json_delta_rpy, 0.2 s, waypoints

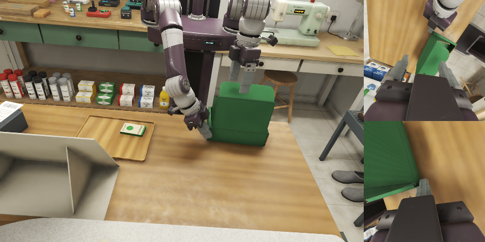R 559 91 863, 0 54 -84, 99 -14 -9, 0. L 541 163 1078, 9 0 -100, -96 -27 -8, 80. Base. Camera 1263 18 1473, -78 -3 -62, -9 99 7

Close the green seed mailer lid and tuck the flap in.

{"right": {"position": {"x": 0.0, "y": 0.0, "z": 0.1}, "grip": 0.01}, "left": {"position": {"x": -7.9, "y": 0.2, "z": -10.0}, "rotation": {"roll": 0.0, "pitch": -0.4, "yaw": 0.0}}, "base": {"forward": -0.1, "left": 0.2, "turn_left": 0.0}}
